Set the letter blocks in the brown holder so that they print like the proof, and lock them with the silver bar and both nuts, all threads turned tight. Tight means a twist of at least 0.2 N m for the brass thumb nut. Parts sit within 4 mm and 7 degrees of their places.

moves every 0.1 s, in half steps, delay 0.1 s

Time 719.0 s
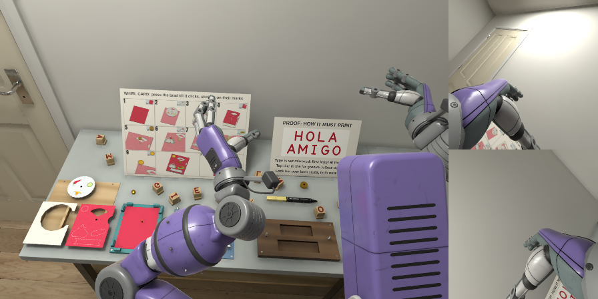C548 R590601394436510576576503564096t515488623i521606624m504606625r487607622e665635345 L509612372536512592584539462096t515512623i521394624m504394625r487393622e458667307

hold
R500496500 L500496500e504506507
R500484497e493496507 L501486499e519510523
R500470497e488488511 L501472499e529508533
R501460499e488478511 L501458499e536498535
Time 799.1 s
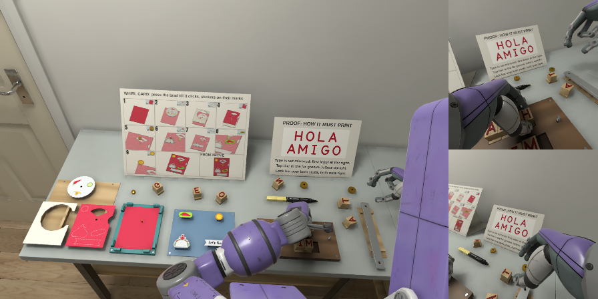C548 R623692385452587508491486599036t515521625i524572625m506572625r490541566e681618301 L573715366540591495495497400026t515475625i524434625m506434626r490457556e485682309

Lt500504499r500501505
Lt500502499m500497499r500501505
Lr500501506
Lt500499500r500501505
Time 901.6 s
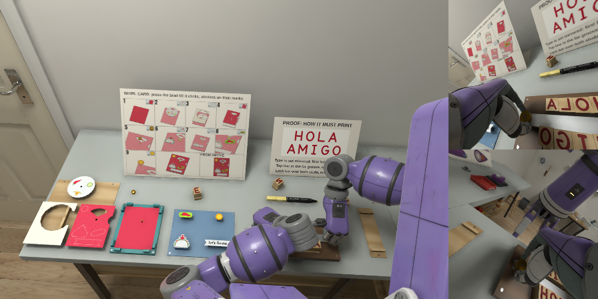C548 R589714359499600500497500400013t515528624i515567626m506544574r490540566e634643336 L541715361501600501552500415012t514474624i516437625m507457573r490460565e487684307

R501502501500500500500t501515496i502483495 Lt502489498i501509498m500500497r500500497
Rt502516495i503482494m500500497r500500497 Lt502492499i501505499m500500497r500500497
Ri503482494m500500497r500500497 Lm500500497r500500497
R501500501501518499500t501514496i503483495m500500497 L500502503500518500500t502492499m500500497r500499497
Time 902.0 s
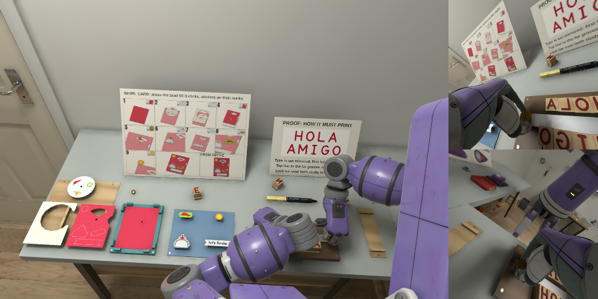C548 R589715358499600500497500400009t515531623i515565625m506544571r490540563e634643336 L541715361500600500552500415012t514473624i515437625m507456569r490460560e487684308

R501500501501560499500t501513496i502484495m500500497r500501497 L500502503500562500500t501493498i500504499m500500497
R501500501500600500500e576506469 L499502501500602500500t501491498i500505499m500500497r500499498e397446485
R500500503500618500500t502512496i502485495m500500497r500501497 L499500501500618500500t500490497i501506498r500499499
R500500503500620500500t503511497m500500497e597500448 L499500501500620500500t499488497i501508498m500499498r500499499
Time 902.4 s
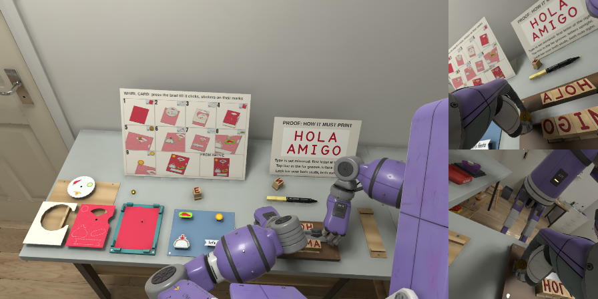C548 R589715358500600500460500408009t514531623i515565625m507544567r490541559e642644333 L541715361500600500516500401012t515474624i515438625m507456565r490459557e476679306

R501500504501620501500m500500497r500501498 L499500501500620500500t499487497i502509497r499499499
R501500504501618501500i502486496m500501498e586488439 L497500500499616499500t499486496i502511496e445418509
R501500504500608503500 L497500503500604497500t499486496i502512496r500499499
R504502504501596501500e552468461 L496500504500594497500i502513496
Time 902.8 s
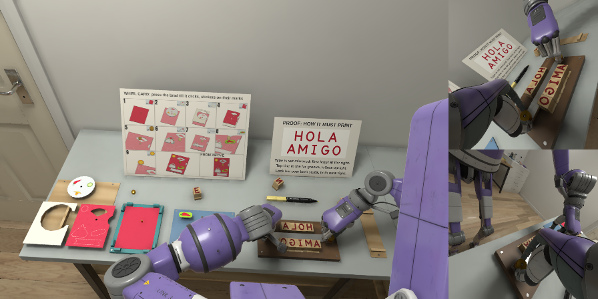C548 R589715358501600500405501469009t516531623i516565625m507544564r490542556e661643322 L541715360499600500437499423011t516472624i516437625m507455563r489458556e461663305

R503502503501584501500 L497500503500584497500
R503502503501574501500e524464485 L499500504500574500500
R503502503501568501500t499511497r500501499 L499500504500566500500t498488497
R501502501501566501500 L499500504500566500500
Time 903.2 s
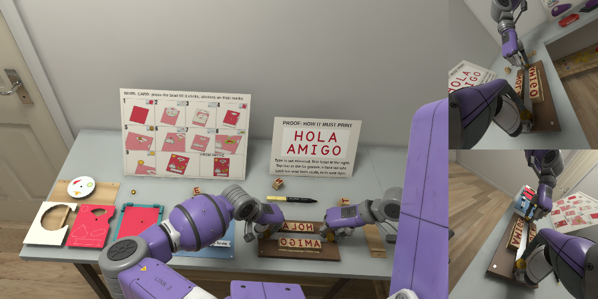C548 R589715358501600500403501523010t517530623i516565625m507545563r490542556e669637316 L541715360500600500406500467011t516471624i516436625m507455563r490457555e460656311

R501502501500572500500 L499500504500572500500
R503502503500580500500 L499500504500580500500
R503500503500586500500 L499500504500584500500e553498552
R503500503501598501500 L499500504499598501500t497489497
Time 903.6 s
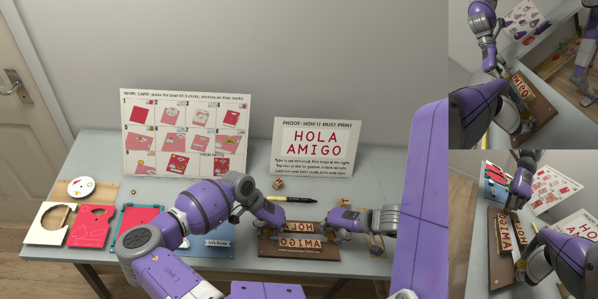C548 R589715358500600499425501567010t516530624i516565625m507545563r490543555e671643312 L541715360500600500401500515010t516471624i516436625m507455563r490457555e467657318

R501500504503614500500e454564519 L499500504500612503500
R501500504501618499500 L500500503501618501500e591482565
R501500504501622499500 L500500503501622501500
R503500503501620499500t501515496i501489497 L499500504501622501500e588476548
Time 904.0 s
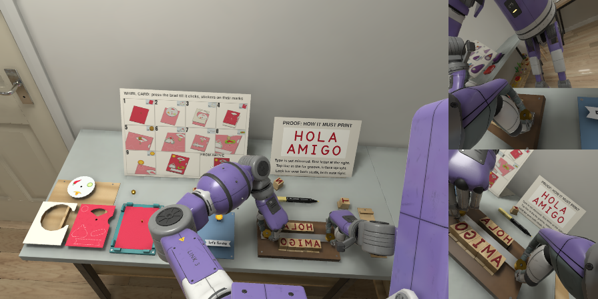C548 R589715358499600500489500599011t515529624i516564625m507545563r490543555e663656315 L541715360500600500436500577010t515470624i516435625m507455563r490457555e482655330

R501500501499612499500t502512497i501493498 L501500504500614503500t498493498i502511497e576466541
R501500501499578499500t501504499i500498499 L501498504499578501500t500498499i501504499
R501500501500536497500t501500500i500501500 L500500503499536501500t501501500i500499500
R501500501500506497500t502499500i500502500 L499500501501508501500t501502500
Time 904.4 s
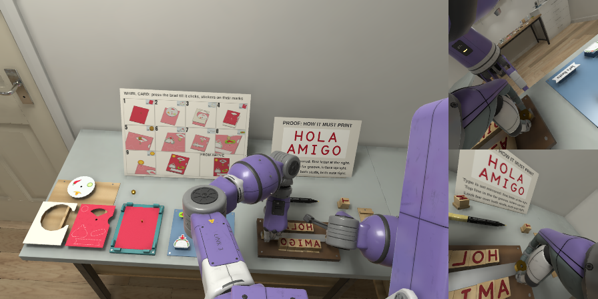C548 R589715359499600500564501577012t513527624i516563625m507545563r490543555e645667320 L541715360501600500512500599010t514470624i516434625m507455563r490457555e496650338

R500500500499488499500t502500500i500503500 L499498501501490501500t500503500i500499500
R500494500500454500500t502499500i500503500e541472497 L499492501500452500500t500503500i500499500e472496494
R499486501500418500500 L500486500500414500500e445498483
R500482500500400500500 L500482500500394500500e424502470
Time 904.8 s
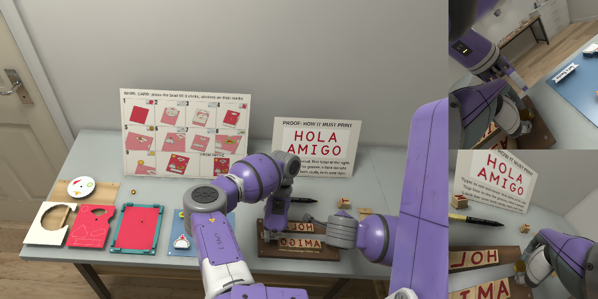C548 R589714359500600500560500580016t514524624i516566624m507545563r490543555e647665320 L541714361500600500505500600015t515473624i515431626m507455563r490457555e495650338

R501480499500396500500t500498499i500502500 L500482500499388499500t500502500i500498499e414504460
R501480499499396501500t500492500i499509501m500499505r500498504 L500480500499390499500t500509501i500492500m500501505r500502504
R500480500499394501500t500491500i499511501m500498507r500497506 L500480500499388499500t500511501i500491500m500500506r500503506
R499482499499398501500i499509500m500499507r500497507e554434473 L500480500500390497500t500509500m500500506r500503507
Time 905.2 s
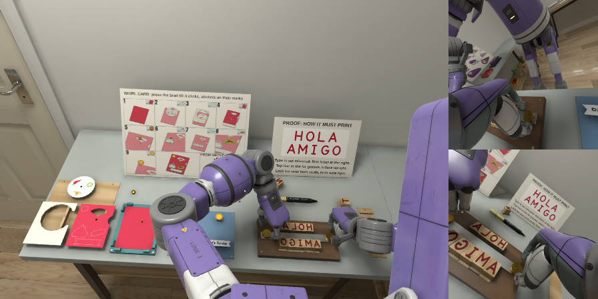C548 R589710359501600500491500600021t515521624i516570625m507544564r490543556e665653314 L541710361499600500433499575020t515476624i515428625m507456564r490457556e478650331

R500480500499404501500i500505500m500500506r500499506 L497480500500392497500t500505500i500497500m499500506r500501506
R501478501500438503500r500500504 L497482500501396499500m499501505r500500504e433478445
R500480500r500500503 L500484500501402499500
R499488499m500500501 L503488497500406497500r500500501e463500455
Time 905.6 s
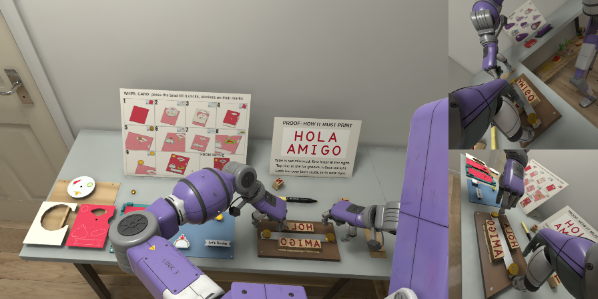C548 R589706359500600500435500576031t515515624i515579625m507543573r490540565e673641311 L541706361499600500400499506032t515485624i515421625m506456573r490460565e462647319

R500496500500500500500 L501494496499406499500r500500501e478536454
L500500497499402499500e499568456
L499500501500396500500e513574468
L500500503501390499500
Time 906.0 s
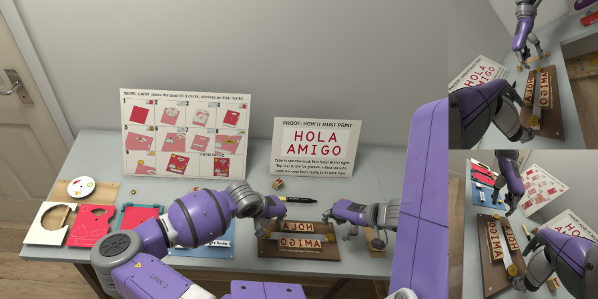C548 R589705359500600500434500575032t515514624i515579625m507543574r490540566e673640310 L541705361499600499419499442032t515486624i515421625m506457574r490460566e457653309

L500498503503388500500
L500498503501408501500
L500500500500448500500
hold
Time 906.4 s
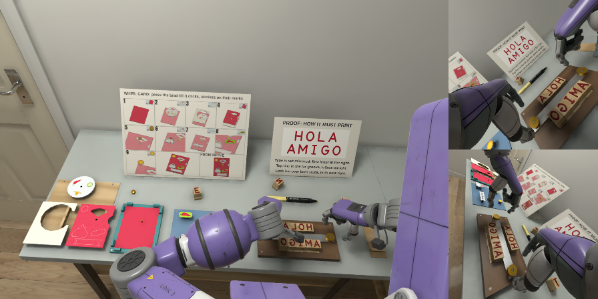C548 R589705359500600500434500575032t515514624i515579625m507543574r490540566e673640311 L541704361501600500472500404032t515486624i515421625m506457574r490460566e465666309

hold
hold
R500500500
hold
Rt500498501i500504501m499500504
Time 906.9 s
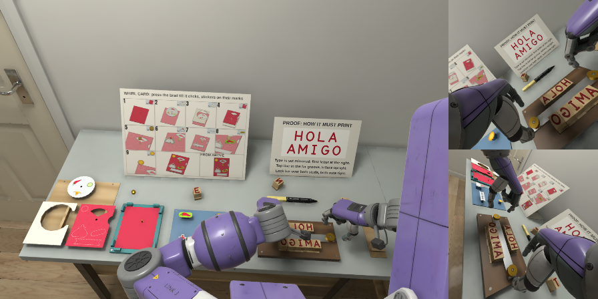C548 R589705359500600500434500575032t515514624i515579625m507543574r490540566e673640311 L541705361501600500486500401032t515486624i515421625m506457574r490460566e467668309

Rt500490501i503512501m499504520
Rt500481500i505519500m498525542
Rt501478498i506517499m500549544
Rt501483498i506514498m500556528
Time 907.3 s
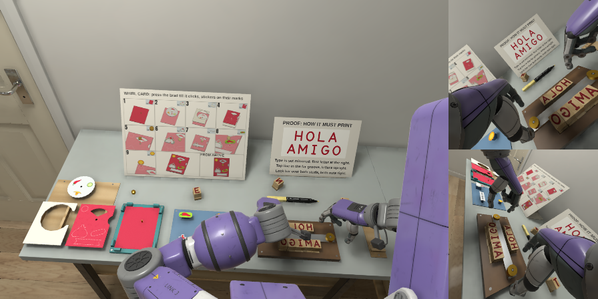C548 R589705359500600500434500575050t515505625i518592627m505548598r490540566e673640311 L541705361501600500486500401032t515486624i515421625m506457574r490460566e467668309

Rm502534508
Ri502504499m501518500
hold
hold
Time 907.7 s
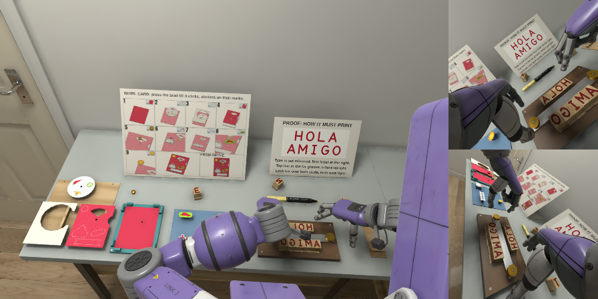C548 R589705359500600500434500575096t515488623i524606624m506604625r490540566e673640311 L541705361501600500486500401032t515486624i515421625m506457574r490460566e467668309

hold
Lt500502501i500496501m500500504
Lt500510501i502488501m499496520
Lt500519500i505480500m499475542
Lt500522498i504481499m500450544
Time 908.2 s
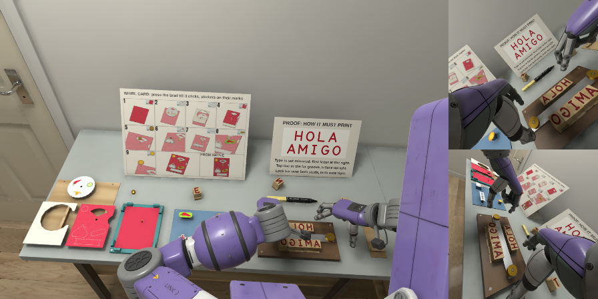C548 R589705359500600500434500575096t516488623i524606624m506606625r490540566e673640311 L541705361501600500486500401038t515489625i516416626m505457581r490460566e467668309

Lt500517498i505487498m501443528
Li504493498m501466508
Lm501483500
hold
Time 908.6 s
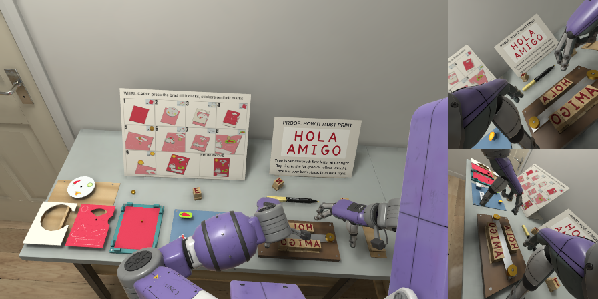C548 R589705359500600500434500575096t516488623i524606624m506606625r490540566e673640311 L541705361500600500486500401096t515512623i523395624m506399626r490460566e467668309

hold
hold
Lm500499500
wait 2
R500504500t499509501i500495501m500495500 L500504500t500489502i500510502m500505500
R500508500t499515501i500490501m500489500 L500508500t500483502i500515502m500511500
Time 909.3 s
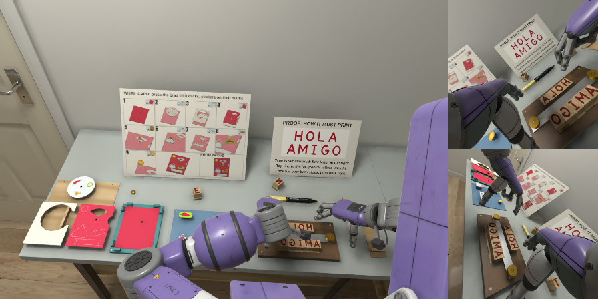C548 R589705359500600500434500575096t516488623i524606624m506606625r490540566e673640311 L541705361501600500486500401096t515512623i523394624m506394625r490460566e467668309

R499510499t500515501i500488501m500488500 L501510499t500484501i500515501m500512500
R499508499t500512500i500489500m500488500 L501508499t500488500i500511500m500512500
R500508500t500513500i500489500m500488500 L500508500t500489500i500510500m500512500
R500508500t500514500i500489500m500488500 L500510500501500501500t500486500i500511500m500512500
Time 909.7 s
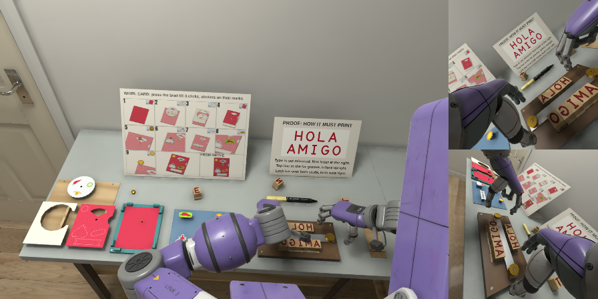C548 R589707359500600500434500575070t515506624i524590626m506591625r490540566e673641311 L541707361500600500486500401067t515493624i523413626m506409625r490460566e467668309

R499510499t500514500i500489500m500488500 L499510499t500487500i500511500m500512500
R499510499500498500500t500510500i500489500m500488500 L500508497t500491500i500511500m500512500
R499510499t500502500i500489500m500490500 L500508497t500498500i500506500m500510500
R499508499t500502500i500494500m500495500 L501510499t500498500i500504500m500505500
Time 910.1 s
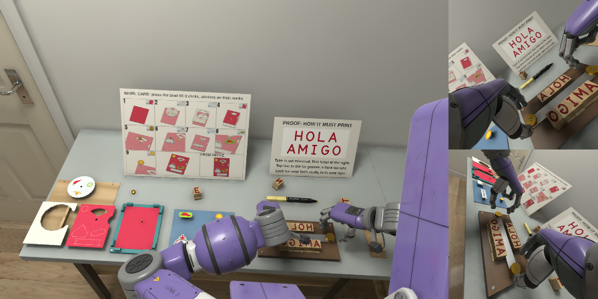C548 R589708358500600500433500574042t515521624i524578626m506577625r490540566e672642310 L541708360500600501486501401041t515479625i523425626m506423625r490460566e467669308

R499508499i500499500m500499500 L500510500i500503500m500501500
R500508500t501508499i500497499m500497499r500501498 L500510500t501493499i500505499m500502499r500500499
R500510500t500500499i500498500m500499500r500501500 L499508499t500499500i501500500m500501500r500500501
R500508497t500499500i500499500 L501508499m500501500r500500501
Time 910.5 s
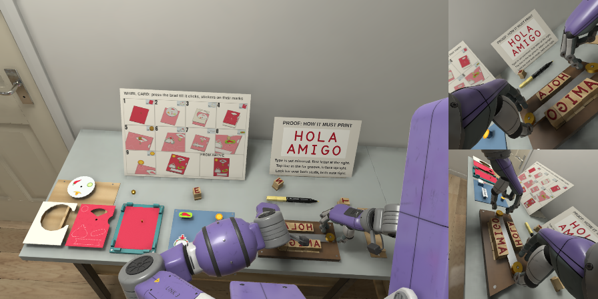C548 R589710358500600500433500574031t515525624i524571625m506571625r490540565e672643310 L541710360500600501486500401030t515475624i523432625m506429625r490460566e467670307

Rr500500501 Li500498500
R500502500
Lr500500499
hold
hold
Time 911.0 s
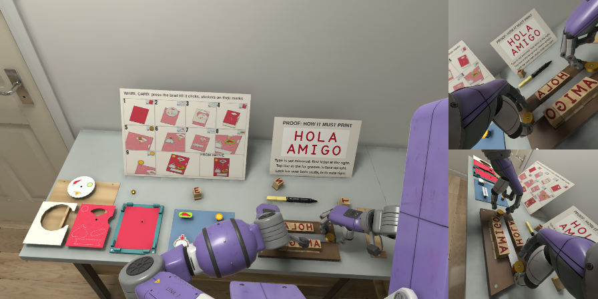C548 R589711358500600500433500574033t515523624i524571625m506571625r490541566e672644310 L541711360500600501486501401033t515477625i523430625m506429625r490460566e467670307

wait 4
R501510499500498500500t500505500i500495500m500495500 L499504499499510501500
R500520497500496500500 L499506499499522501500
R500518497500496500500t500505500i500495500m500495500 L499506499500530500500
Rt500504500i500495500m500495500 L500506500499530499500t500497500i500502500m500502500
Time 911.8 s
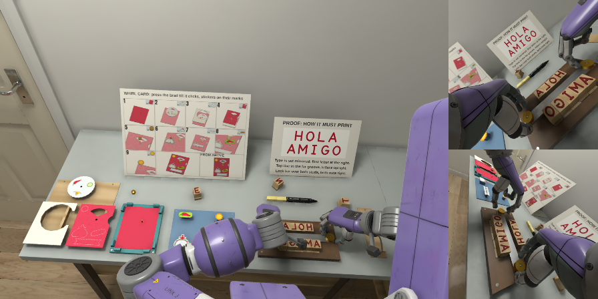C548 R589713358500600500432500573026t515526624i524567626m506567625r490541566e672645310 L541712360499600500479500402033t515477625i523430625m506429625r490460566e466669307

Rt500504500i500494500m501500500 L500510500499524499500t500494500i500505500m500505500
Rt500504500i500500499 L500512500500514500500
Rt500506498i499496498m500495498 L499510499500506500500t500495500i500505500m500505500
Rt501517494i498489497m499488496r500500497 Lt500495500i500505500m500505500
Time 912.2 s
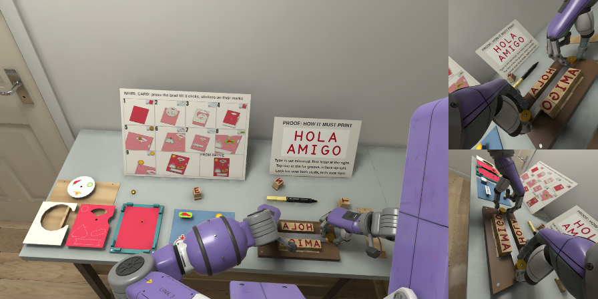C548 R589714358500600500431500573021t515529625i524565626m507567626r490541566e672645310 L541714360499600500462499407024t515472625i523434625m506433625r490460566e463666305

Rt502523492i498485496m499485495 Lt500501500i500499500m500505500
Rt502525490i498484495m499485494r500500497 Lt501488496i499506498m500505498r500500499
Rt503528488i497484494m499484493r500500497 Lt503475491i498513496m500510495r500500497
Rt503531486i497484494m500483492 Lt503471488i498516495m499513494
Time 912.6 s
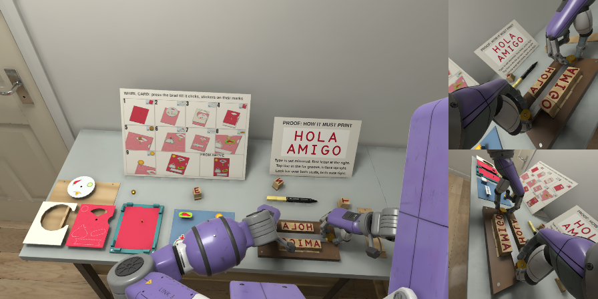C548 R589714358500600500431500573017t516531624i524562625m506564625r490541563e672645310 L541714360500600500462500408020t515470624i524434625m506436626r490460565e463666305

R503500500500502500500r500500497 L500500500500502500500t503478492i498513496m499510496r500500497
R501500501500516500500m500482492r500501497 L501500501500516500500r500500497e490484504
R500500500500530500500 L501500501500530500500
R500500500500538500500r500501497 L500500500500538500500m501508496r500500497
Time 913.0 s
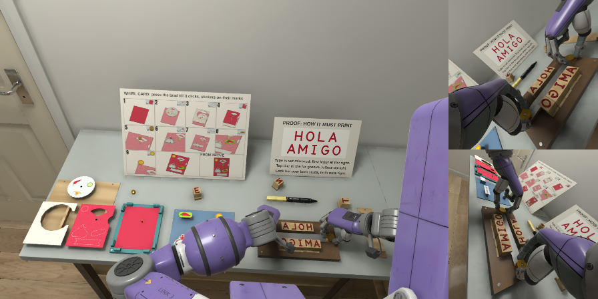C548 R589714358500600500432500574016t516532624i525562625m507565625r490541560e672646310 L541714360500600500460499408017t515468624i524435625m505437625r490460562e462665305

R500500500500540500500e489520503 L500500500500540500500
R500500500500540500500 L501500499500540500500t500478492r500499497
R500498500500536500500r500501499 L501500499499536499500
R503498500500522500500 L500500500499522499500
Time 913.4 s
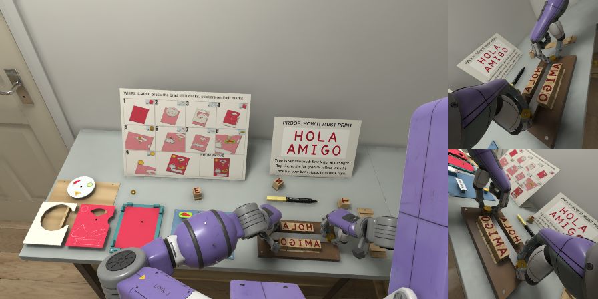C548 R589714357500600500457500590016t515532624i525562625m507565626r490542556e669650310 L540714360499600500435499424017t517468624i524435625m506437624r490460558e459660306

Li498514495r500499499
R501500501500502500500 Lt499474490i498516495m500510496
Rt506530487i496484494m499481491 L501500499t500471488i498517494m500512495r500499499
L501500499500504500500t500469486i498518493m500513494r500499499
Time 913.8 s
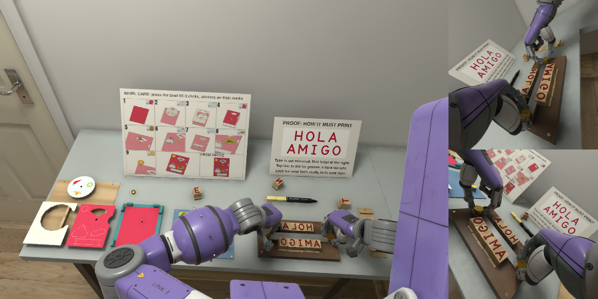C548 R588714357499600500467500594016t514532623i525562625m506565626r490543556e668652310 L540714360500600499428500431017t517468624i524435625m506437624r490458557e458658307

L503500500500516500500
L503500500500530500500m499513494
L503500500500538500500i496517494
L501500501500536500500
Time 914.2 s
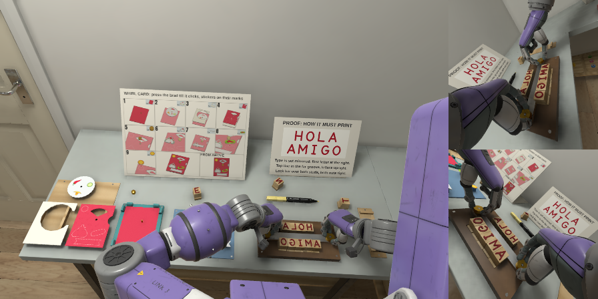C548 R588714358499600500467500594016t514532624i525561625m506565625r490543556e668652310 L541715360500600500419499442016t517468624i525436625m506437624r490457556e458657307

Rt507530486 L501500501500522500500
hold
Lt498470486
hold
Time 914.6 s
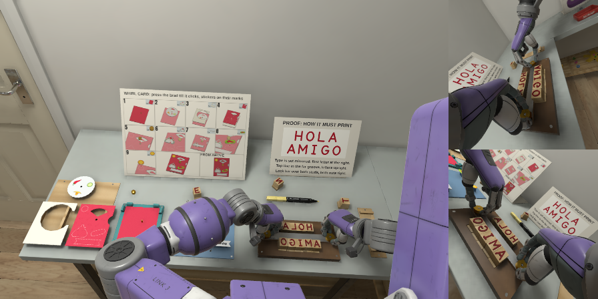C548 R589714358499600500467500594016t515532624i525562625m506565625r490543556e668652310 L541715360500600500412499453016t518468624i523435625m505438624r490457556e458655309

L501498501500502500500
L501498501500514500500
L501498501500524500500
L503498503500530500500t496470487m501512495
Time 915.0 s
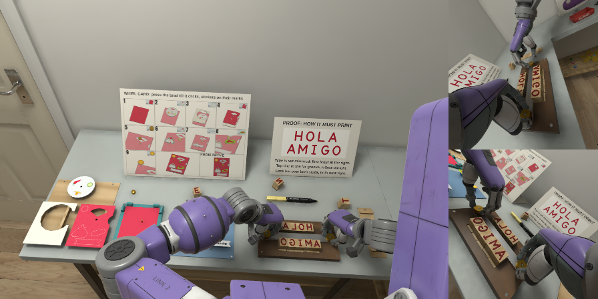C548 R589714358499600500467500594016t516532623i525562625m506564625r490543556e668652310 L541714360500600499410499456016t518468624i523435625m505438624r490457556e458655309

R501498499 L503498503500530500500
L501498501500520500500
hold
hold
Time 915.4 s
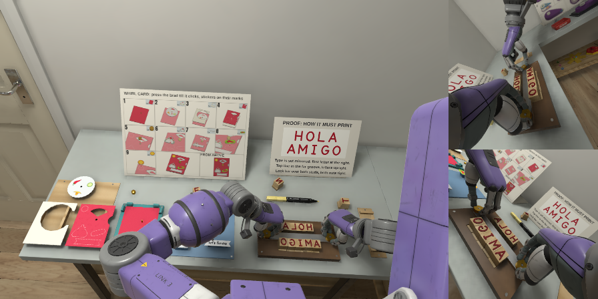C548 R589714358499600500467500594016t516532623i525562625m506565625r490543556e668652310 L541714360500600499403499474017t518468624i523435625m506438624r490457556e460655312

L501500501500504500500t495469486m500511495
L501500501500516500500
L501500501500528500500e508494514
L501500501500522500500
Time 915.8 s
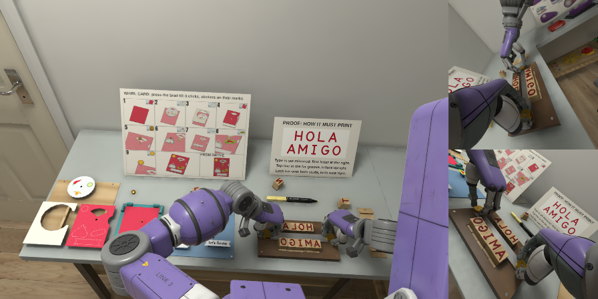C548 R589714358499600500467500594016t516532623i525562625m506565625r490543556e668652310 L541714360499600499402499478017t517468624i523435625m506438624r490457556e460655312

hold
Lt494470486
hold
L500500500500502500500
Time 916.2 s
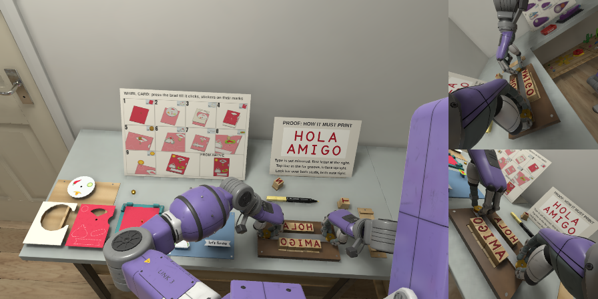C548 R589714358499600500467500594016t516532623i525562625m506565625r490543556e668652310 L541714361500600499401499487017t517468624i523435625m506438624r490457556e461654314

L501500501500510500500
L501500501500518500500
L501498501500516500500
Lt493470486
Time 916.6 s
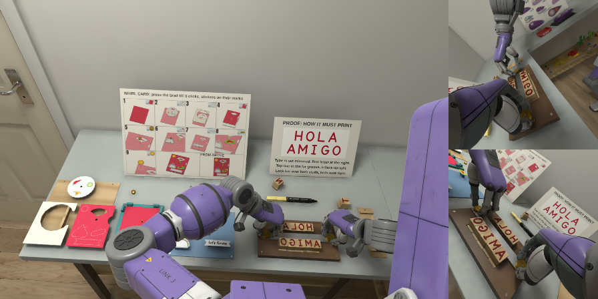C548 R589714358499600500467500594016t516532623i525562625m506565625r490543556e668652310 L541714361500600499400500495017t517468624i523435625m506438624r490457556e462654315

hold
Lt503473488i498519493
Rt503529487i496483493 Lt513484493i498517494m499511495
L490502496501494501500t509497500i499510497m499506498r500501502
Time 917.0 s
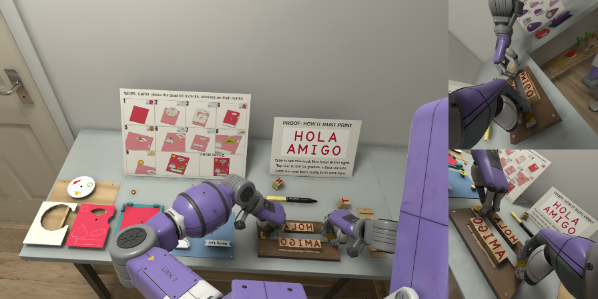C548 R589714358499600500466500594016t517532623i525562625m506565625r490543556e668652310 L542714361500600499400500496000t506447615i523439624m506442623r490457556e463655315

L492502494500488500500t505515506i499499500m500496501r500502506
L490502493499486501500t502528508i500491500m500489501r500501507
L490502493499486501500t502531509i500490501m500489501r500500507
L492506491499486501500t505534508i500491501r500501505
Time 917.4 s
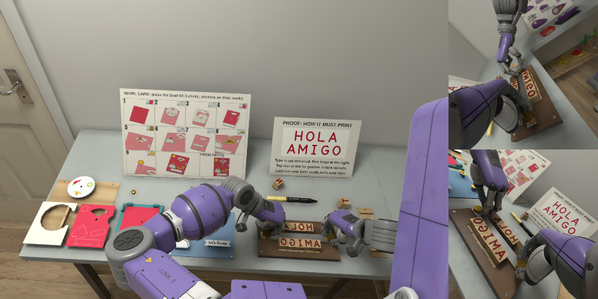C548 R589714358499600500466500594016t516532623i525562625m506565625r490543556e668652310 L541714361500600500401500489007t505455618i523434625m506434625r490459562e462654314

L496506496499488501500t511526504i500497500
L500500500t509507501
R501500499500504500500 L500496500t504496500i500501500
R501500499500516500500 L500494500t500492500
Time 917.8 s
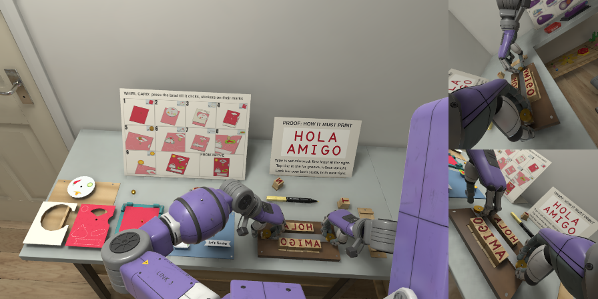C548 R588714358499600500467500594016t516532623i525562625m506565625r490543556e668652310 L541714360500600500402499482041t516484625i523429625m506429625r490460566e460654313

R501500499500530500500 L500490500
R500500500500538500500 L501486499
R500500500499536499500 L500482500
R501498499499524499500e484508512 L500488500
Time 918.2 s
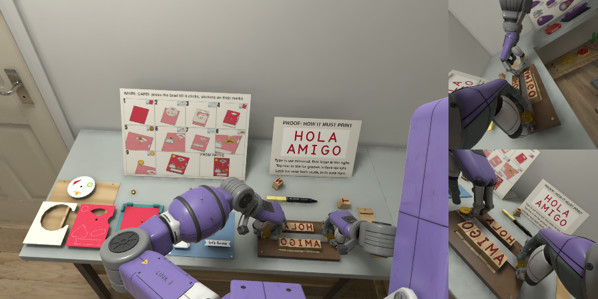C548 R588714358499600500487500599016t515532623i525561625m506565625r490543556e665656311 L541712360499600500402499482034t515478625i523429626m506429625r490460566e460653313

hold
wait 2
R503500500
R503500500501502499500
R503500500500512500500
